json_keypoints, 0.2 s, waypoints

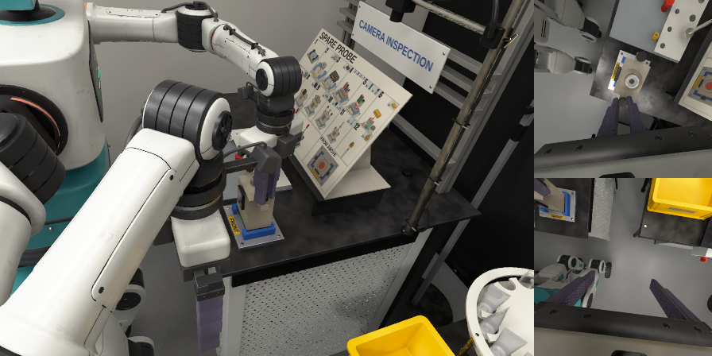R 230 -349 224, 0 0 -100, 0 -100 0, 128. L 424 -112 144, 0 0 -100, 89 46 0, 18. Base. Camera 179 -633 653, 33 70 -63, 93 -35 9
{"right": {"points": [230.2, -349.7, 343.5, 230.2, -275.5, 223.7, 230.2, -423.5, 223.4]}, "left": {"points": [423.8, -111.6, 264.1, 440.8, -103.1, 144.1, 406.6, -120.7, 144.1]}, "base": [0.0, 0.0, 0.000]}

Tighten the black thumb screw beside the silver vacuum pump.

{"right": {"points": [230.0, -349.8, 343.9, 230.1, -275.6, 224.1, 230.1, -423.6, 223.8]}, "left": {"points": [423.8, -111.5, 264.1, 448.0, -100.7, 144.1, 399.5, -122.9, 144.2]}}
